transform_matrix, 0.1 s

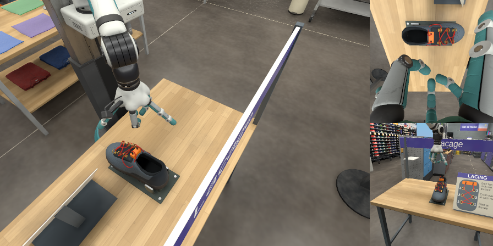R 637 -257 317, -1 0 -100, -70 71 0, 18, tips 0 -17 132, 113 -37 129, 10 14 132, -10 14 132, -113 -37 129. Base. Camera 1028 -482 849, -39 46 -80, 76 65 0
matrix: -0.712 -0.702 -0.005 0.637 -0.702 0.712 0.001 -0.257 0.003 0.004 -1.000 0.317; gripper: 0.018; thumb: 0.000 -0.017 0.132; index: 0.113 -0.037 0.129; middle: 0.010 0.014 0.132; ring: -0.010 0.014 0.132; little: -0.113 -0.037 0.129
base: 0.000 0.000 0.000

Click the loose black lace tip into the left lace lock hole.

done
